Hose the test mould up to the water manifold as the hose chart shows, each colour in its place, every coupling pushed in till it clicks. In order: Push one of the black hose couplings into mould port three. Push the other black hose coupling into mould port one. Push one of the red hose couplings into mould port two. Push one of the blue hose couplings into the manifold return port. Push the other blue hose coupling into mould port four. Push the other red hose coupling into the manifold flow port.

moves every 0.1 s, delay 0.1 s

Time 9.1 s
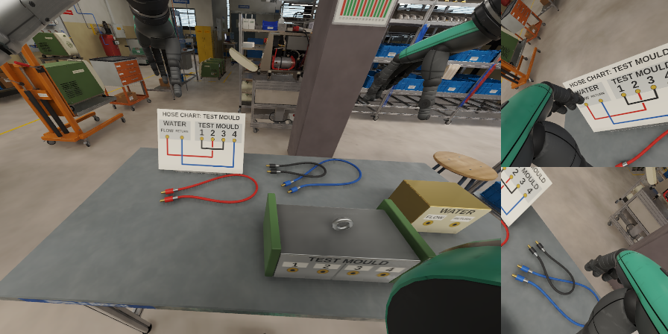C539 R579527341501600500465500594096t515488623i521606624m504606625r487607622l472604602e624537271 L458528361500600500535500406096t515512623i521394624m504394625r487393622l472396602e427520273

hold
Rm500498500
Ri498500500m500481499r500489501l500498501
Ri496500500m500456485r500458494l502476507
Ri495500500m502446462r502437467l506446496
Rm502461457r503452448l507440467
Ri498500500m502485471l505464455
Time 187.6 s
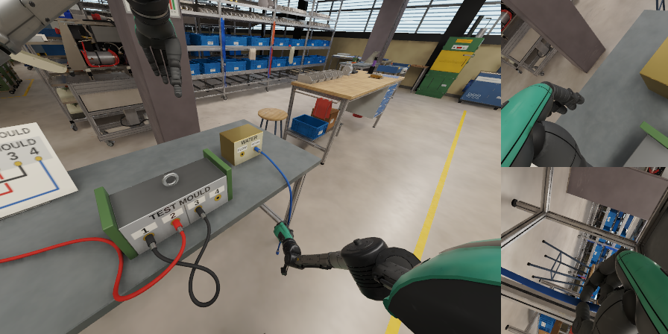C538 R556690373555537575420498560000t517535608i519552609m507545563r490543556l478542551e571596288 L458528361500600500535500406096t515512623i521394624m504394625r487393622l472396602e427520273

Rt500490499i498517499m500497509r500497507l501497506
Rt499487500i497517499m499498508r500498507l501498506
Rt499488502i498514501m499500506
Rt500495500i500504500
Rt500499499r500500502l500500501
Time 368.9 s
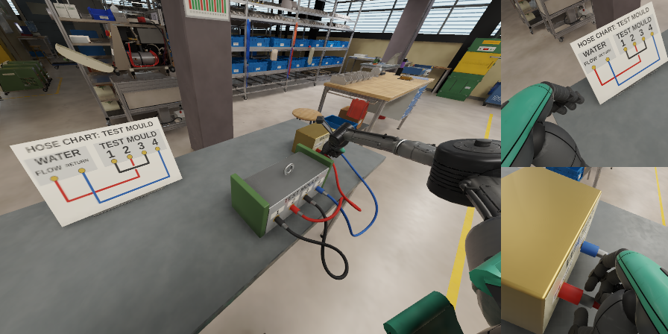C538 R592610416478594527579500562012t518528606i518566608m507544574r490540566l479539559e597543305 L377548263535592518544500410096t515512623i521394624m504394626r487394622l472395602e396538158

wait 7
Rm500500501
hold
hold
R501495499
R502487497500499500500
R501475492500497500500
R499465486500494501500
R494456480501489501500
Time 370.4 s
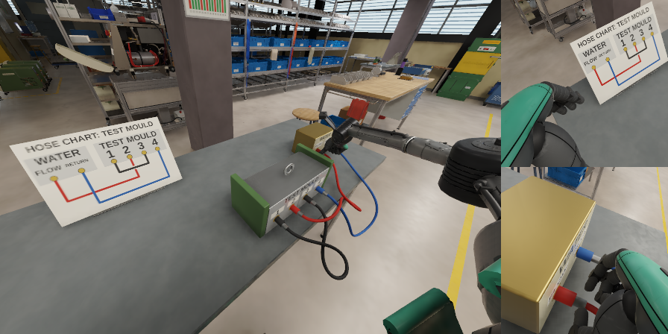C539 R592601413477594527576500565012t518528606i518566608m507544575r490540566l479539559e603540301 L377548263535592517544500410096t515512623i521394624m504394626r487394622l472395602e396538158

R489452475501486501500
R487450473501484501500
R486451472501483502500
R486453473501483502500
R487456475500485502500
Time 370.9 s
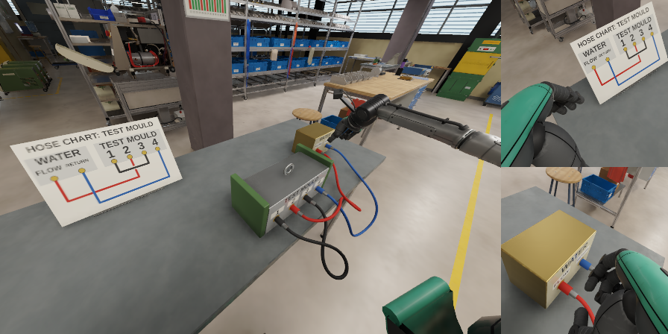C538 R586576399469592522556500583012t518528606i518566608m507544575r490540566l479539559e615537287 L377548263535592518544500410096t515512623i521394624m504394626r487394622l472395602e396538159

R490466481500488501500
R493478487500492501500
R496490494499495501500
hold
R500500500
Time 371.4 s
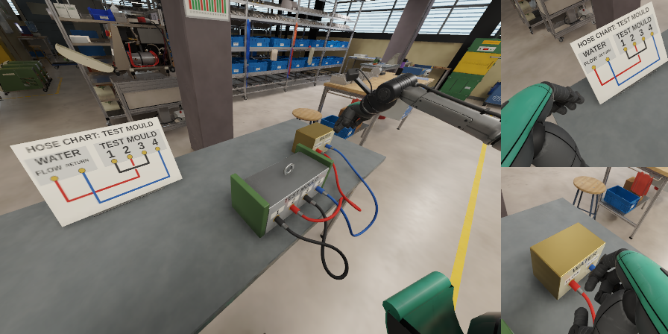C538 R582566393465592517545501589012t518528606i518566608m507544575r490540566l479539559e618536283 L377548263535592518544500410096t515512623i521394624m504394626r487394622l472395602e396538159

R501500500500500500500
hold
hold
hold
hold
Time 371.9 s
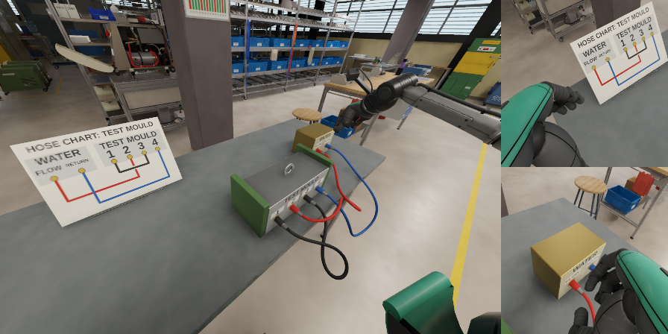C538 R583566393465592517545501589012t518528606i518566608m507544575r490540566l479539559e618536283 L377548263535592518544500410096t515512623i521394624m504394626r487394622l472395602e396538159

hold
hold
hold
hold
hold
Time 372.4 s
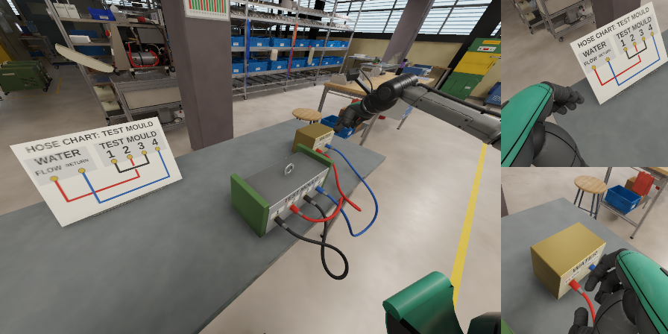C538 R583566393465592517545501589012t518528606i518566608m507544575r490540566l479539559e618536283 L377548263535592518544500410096t515512623i521394624m504394626r487394622l472395602e396538158

done
